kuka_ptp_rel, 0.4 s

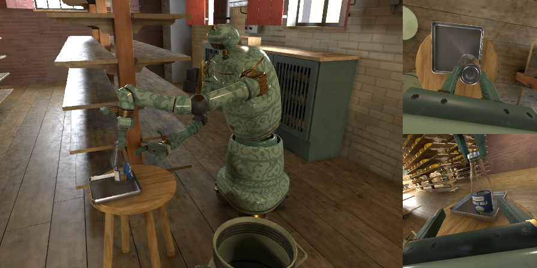R joints 46 -12 -38 65 -128 -5 -47, 694 145 600, 81 59 0, 59 -81 -1, 110. L joints 103 13 -56 46 87 -107 -126, 807 182 701, 25 -2 -97, -9 -100 0, 42. Torso joints 47. Camera 914 1378 1180, -35 -87 -36, -93 37 0

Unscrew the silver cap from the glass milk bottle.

L: PTP_REL {A1 2.82, A2 -0.39, A3 1.01, A4 -0.29, A5 2.46, A6 -4.27, A7 1.84}
L: GRIP(31.8)
